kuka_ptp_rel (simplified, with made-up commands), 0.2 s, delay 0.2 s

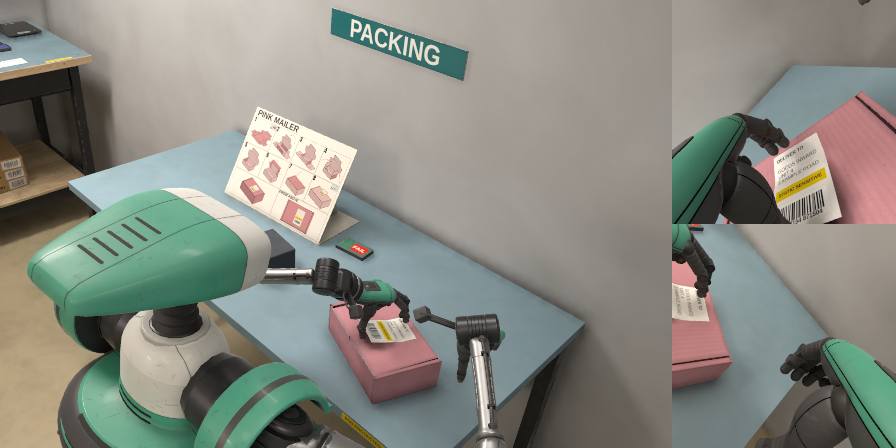R joints 69 68 -55 113 69 -63 23, 534 -237 1023, 8 3 -100, 94 34 9, 72, tips 15 3 124, 21 90 126, 4 90 125, -12 91 121, -28 93 108. L joints 59 28 -61 105 26 -67 43, 560 -13 953, 24 -9 -97, -89 38 -26, 89, tips 16 12 121, 24 -92 126, 6 -92 126, -10 -39 64, -21 -39 59. Torso joints 266. Base. Camera -340 -645 1911, 63 56 -54, 70 -72 6

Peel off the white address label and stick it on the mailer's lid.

R: PTP_REL {A1 -0.01, A2 -0.09, A3 -0.03, A4 -0.16, A5 0.00, A6 0.02, A7 -0.08}
R: GRIP(72.0)
L: PTP_REL {A1 3.32, A2 -4.38, A3 -0.02, A4 -8.16, A5 6.12, A6 -5.08, A7 -4.21}
L: GRIP(92.6)
L: SET_thumb({thumb_x -3.0, thumb_y -19.8, thumb_z 7.1})
